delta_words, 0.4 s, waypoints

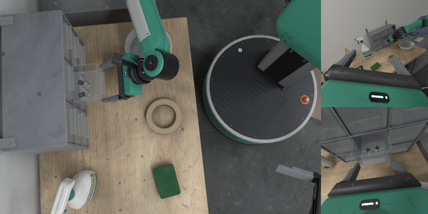R -165 911 225, -78 62 -6, -8 0 100, 92. L 241 691 -68, -93 20 30, 36 43 83, 110. Camera 1892, -1 99 17, 100 1 0

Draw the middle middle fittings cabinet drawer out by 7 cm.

R right 24 up 33 away 2 ccw 1 open 9 L right 0
